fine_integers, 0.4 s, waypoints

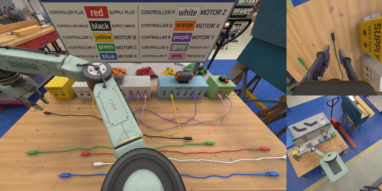R 541 520 97, 0 1 -100, 96 -29 0, 28. Base. Head 0 46. Camera 236 0 477, 69 0 -72, 0 -100 0
54050,52029,9742,-25221,-18624,-115,2775,0,0,0,16,8066

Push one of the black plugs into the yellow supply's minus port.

53210,54433,8114,-23742,-20465,-248,2776,-2,-4,-1,45,8055
